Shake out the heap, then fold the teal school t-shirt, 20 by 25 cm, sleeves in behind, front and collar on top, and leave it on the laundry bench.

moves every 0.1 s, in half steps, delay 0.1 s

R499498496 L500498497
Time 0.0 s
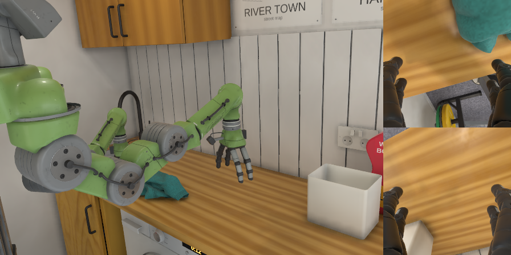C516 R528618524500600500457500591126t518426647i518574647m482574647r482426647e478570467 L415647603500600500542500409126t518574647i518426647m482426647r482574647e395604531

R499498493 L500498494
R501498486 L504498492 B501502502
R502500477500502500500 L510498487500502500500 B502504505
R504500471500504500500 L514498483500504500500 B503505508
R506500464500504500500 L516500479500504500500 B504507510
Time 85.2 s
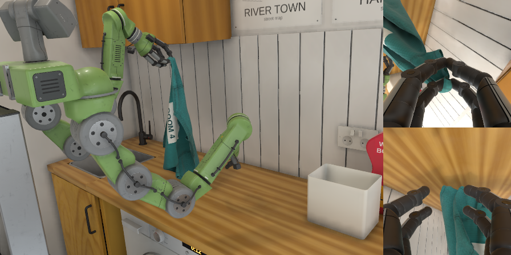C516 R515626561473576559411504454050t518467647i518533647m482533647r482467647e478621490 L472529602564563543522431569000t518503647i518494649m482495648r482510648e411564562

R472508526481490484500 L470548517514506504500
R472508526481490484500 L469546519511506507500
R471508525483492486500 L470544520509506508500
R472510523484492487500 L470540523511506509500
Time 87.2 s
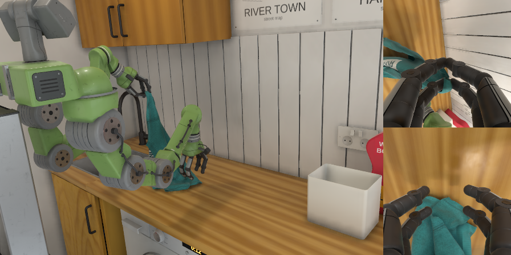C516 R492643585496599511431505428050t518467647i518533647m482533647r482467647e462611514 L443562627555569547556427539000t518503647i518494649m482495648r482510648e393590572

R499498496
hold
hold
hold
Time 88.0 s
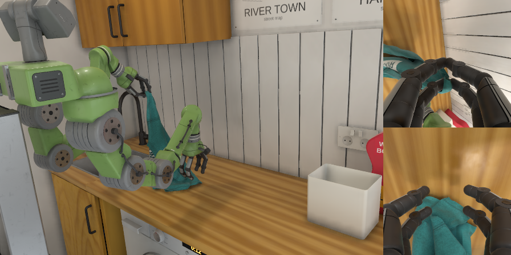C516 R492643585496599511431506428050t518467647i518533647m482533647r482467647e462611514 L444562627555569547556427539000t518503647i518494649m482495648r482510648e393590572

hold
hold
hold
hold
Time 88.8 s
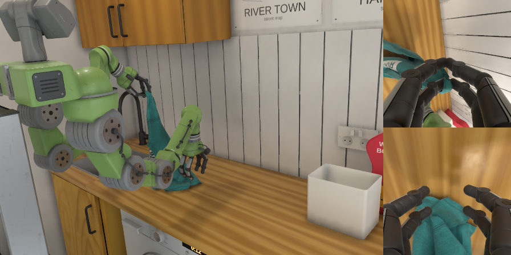C516 R492643585496599511431506428050t518467647i518533647m482533647r482467647e462611514 L444562627555569547556427539000t518503647i518494649m482495648r482510648e393590572

hold
hold
hold
hold
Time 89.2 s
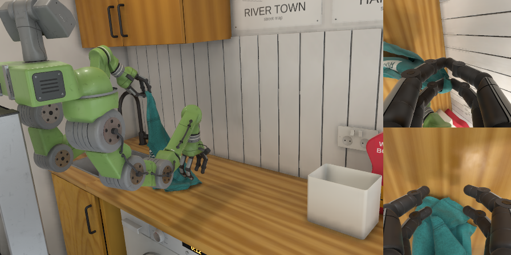C516 R492643585496599511431506428050t518467647i518533647m482533647r482467647e462611514 L444562627555569547556427539000t518503647i518494649m482495648r482510648e393590572

hold
hold
hold
hold
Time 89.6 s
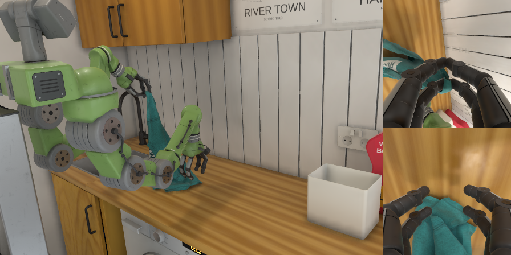C516 R492643585496599511431506428050t518467647i518533647m482533647r482467647e462611514 L444562627555569547556427539000t518503647i518494649m482495648r482510648e393590572

hold
hold
hold
hold
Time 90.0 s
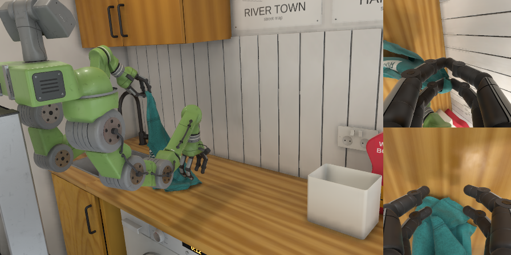C516 R492643585496599511431506428050t518467647i518533647m482533647r482467647e462611514 L444562627555569547556427539000t518503647i518494649m482495648r482510648e393590572

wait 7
R496504501499504498500t500501500i500499500m500499500r500501500
R491512505497508500500t500508498i500489498m500489498r500511498
R486520509494514500500t500503500i500498500m500498500r500502500
R483524511493520501500t500506499i500492499m500492499r500508499
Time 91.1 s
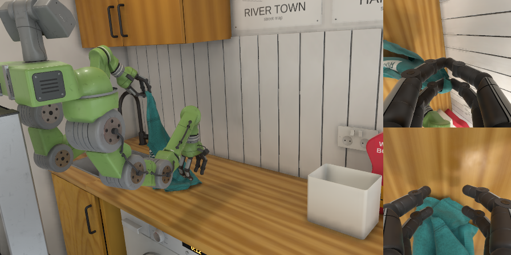C516 R490646586497600509427504432039t518472646i518527646m482527646r482473646e461612516 L444562627555569547556427539000t518503647i518494649m482495648r482510648e393590572

R480526514492522499500t500499501i500502501m500502501r500498501
R479528512493522498500
R479528512493520498500
R480526514493520498500t500499500
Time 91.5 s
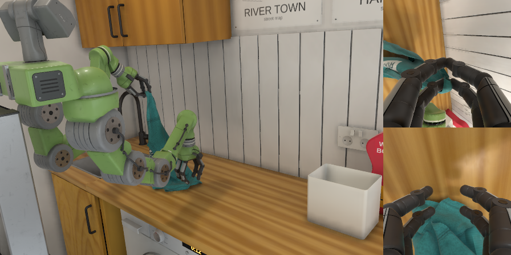C516 R486652589499600504417501444041t518471647i518528647m482529647r482471647e459612519 L444562627555569547556427539000t518503647i518494649m482495648r482510648e393590572

R485520510495518497500
R490514506497512497500
R494506502500506500500
R497502497500502500500
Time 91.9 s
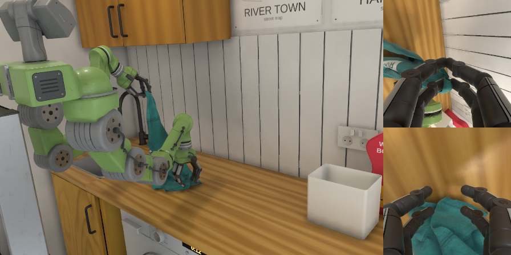C516 R484655592500600500412500452041t518471647i518528647m482529647r482471647e457611521 L443562627555569547556427540000t518503647i518494649m482495648r482510648e393590572

hold
R499498496
hold
hold
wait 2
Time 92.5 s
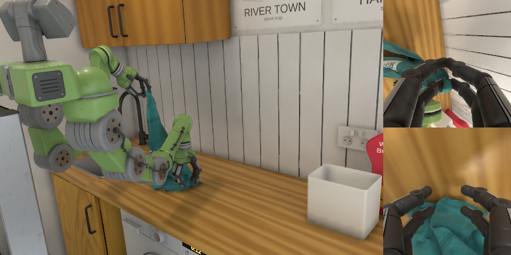C516 R484655591500600500412501452041t518471647i518528647m482529647r482471647e457611521 L443562627555569547556427539000t518503647i518494649m482495648r482510648e393590572

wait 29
R500502497
R500508497
R500516497
R499522498
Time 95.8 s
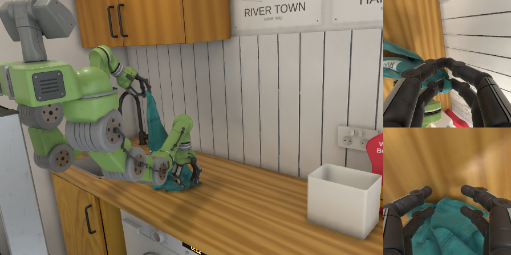C516 R484657592500600500412500452041t518471647i518528647m482529647r482471647e457612521 L443562627555569547556427539000t518503647i518494649m482495648r482510648e393590572

R497524500
R499522498
R499516498
R499512498
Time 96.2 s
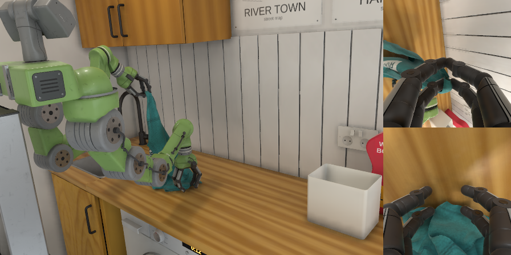C516 R484662592500600500412500452041t518471647i518528647m482529647r482471647e457613520 L443562627555569547556427539000t518503647i518494649m482495648r482510648e393590572

hold
hold
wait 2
Rt500503500i500497500m500498500r500503500
Rt500505500i500495500m500495500r500505500
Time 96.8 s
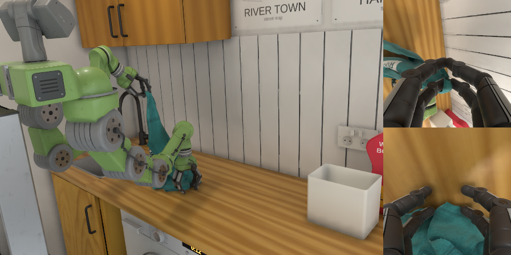C516 R484663592500600500412500452041t518471647i518528647m482529647r482471647e457613520 L443562627555569547556427539000t518503647i518494649m482495648r482510648e393590572

Rt500505500i500495500r500505500
Rt500505500i500495500m500495500r500505500
Rt500505500i500495500m500495500r500506500
Rt500505500i500495500m500495500
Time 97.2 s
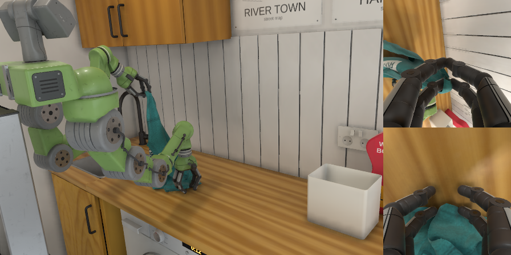C516 R484663592500600500412500452028t518478647i518522647m482524646r482477647e457613520 L443562627555569547556427539000t518503647i518494649m482495648r482510648e393590572

Rt500505500i500495500m500495500r500506500
Rt500505500i500495500m500495500r500506500
Rt500505500i500495500m500495500r500506500
Rt500505500i500495500m500495500r500506500
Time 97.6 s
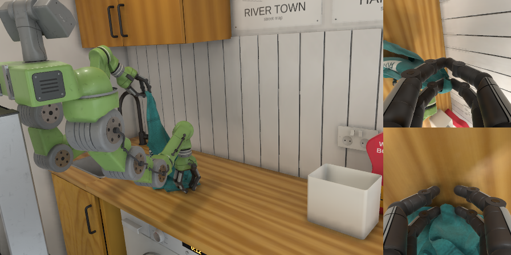C516 R484663592500600500412500452016t518484647i518516647m482518646r482484647e457613520 L443562627555569547556427539000t518503647i518494649m482495648r482510648e393590572

Rt500505500i500494500m500495500r500506500
Rt500505500i500494500m500496500r500506500
Rt500505500i500494500m500496500r500506500
Rt500505500i500494500m500496500r500506500
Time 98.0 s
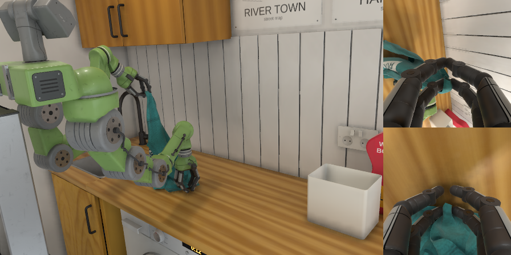C516 R484663592500600500412501452004t518490647i518510647m482513646r482490647e457613520 L443562627555569547556427539000t518503647i518494649m482495648r482510648e393590572

Rt500505500i500494500m500495500r500506500
Rt500505500i500494500m500495500r500506500
Rt500506500i500493499m500495500r500507499
Rt500506500m500493500r500507499
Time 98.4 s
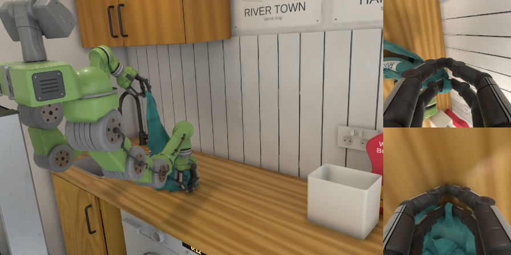C516 R484663592500600501412501452000t518494648i518507648m482512648r482493648e457613520 L443562627555569547556427539000t518503647i518494649m482495648r482510648e393590572

Rt500503499i500495498m500496499r500505498
Rt500510495i500485493m500486494r500515493
Rt500518490i500473485m500474487r500527485
Rt500526484i500462475m500464478r500538475
Rt500527483i500460473m500462476r500540473
Rt500527483i500461473
Rm500462476
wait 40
R504482492502498499500 L499496496
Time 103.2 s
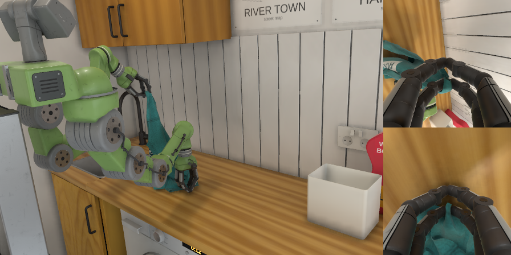C516 R484663592500600501412501452000t518496647i518506648m482511647r482494648e457613520 L443562627555569547556427539000t518503647i518494649m482495648r482510648e393590572

R507462486503496497500 L499494496497498500500
R516436479506494495500 L499490496
R522422471508494491500 L499488496499498498500
R533420462509494489500 L499486496500498497500
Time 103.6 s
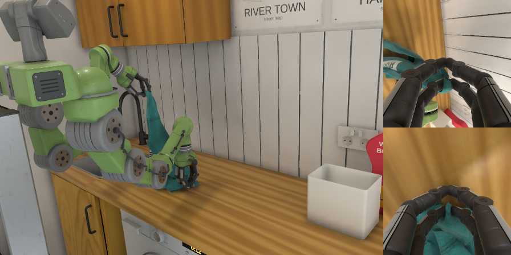C516 R486654590503600504414505449000t518496647i518506648m482511647r482494648e457614517 L443561627555569547556428541000t518503647i518494649m482495648r482510648e392588572

R541426455509492489500 L496484495500498497500
R546432448511492491500 L496484498500498497500
R550436445511494491500r500539473 L494484500500496497500
R553440442511494491500 L494484500500496497500
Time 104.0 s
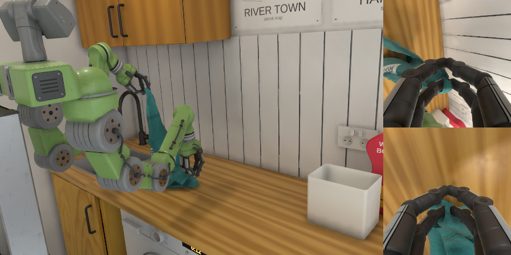C516 R495639581510599513417515446000t518496647i518506648m482511647r482494648e459614510 L443558628556568547554427542000t518503647i518494649m482495648r482510648e392586573

R553440442511494488500 L494484500500498497500
R552440443511494488500 L494486500499498496500
R547436447512494490500 L493486501500498494500
R544430450514494488500 L493486501
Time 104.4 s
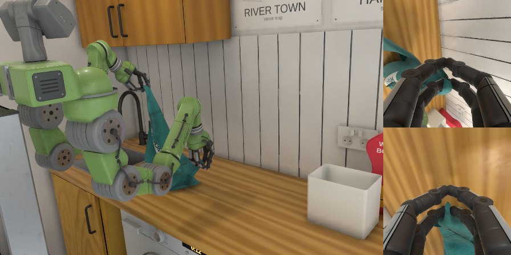C516 R506626570516596522421526444000t518496647i518506648m482511647r482494648e463612503 L442556628556567548551426544000t518503647i518494649m482495648r482510648e391585574

R540426451512494487500 L494486502500498497500
R537424453512494487500 L493488501500498497500
R536424456514494488500 L493488501500498497500
R535424458515496487500 L491490502500498497500
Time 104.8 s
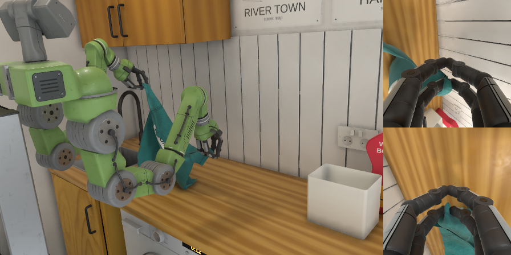C516 R515611561523592533427539444000t518496647i518506648m482510647r482494648e466607497 L441553629557566549549425544000t518503647i518494649m482495648r482510648e391584574

R535422458515496487500 L493490504500498497500
R532420460514496486500 L494490502500498497500
R529418463514496486500 L493488501500498497500
R524416467514496486500 L493488501500498497500
